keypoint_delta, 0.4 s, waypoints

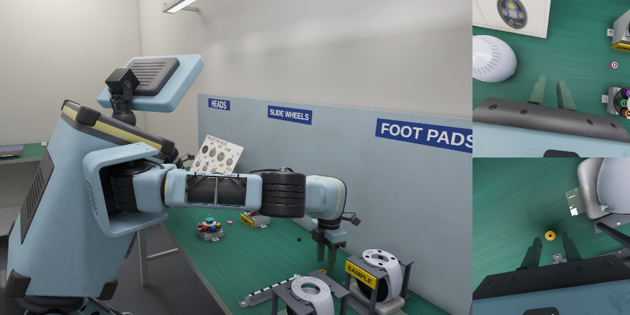R 279 533 825, 0 100 -2, 35 -2 -94, 39. L -195 484 1296, 45 87 21, 43 0 -90, 23. Base. Camera 578, 0 24 97, 100 -1 0

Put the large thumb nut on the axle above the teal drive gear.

R494531502502500499502499499 L500500500 B500500500
